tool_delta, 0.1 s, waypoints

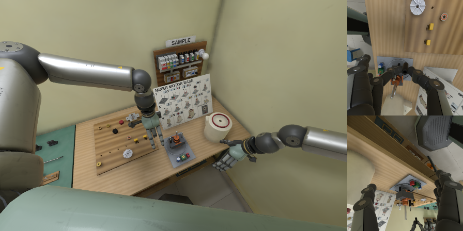R 244 621 243, -44 88 17, -36 -1 -93, 126, tips 0 -75 145, 23 74 147, 0 74 147, -23 74 146. L -107 552 332, 1 100 -5, -40 5 92, 8, tips 0 14 144, 23 -81 144, 0 -12 146, -23 -81 144. Base. Head 7 51. Camera 1568, 0 78 63, 100 0 0

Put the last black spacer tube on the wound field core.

R499500500500500500500t500500500i500500500m500501500r500499500 L410481470497500504492t500492497i500500500m500513495r500500500 B500500500 E499500
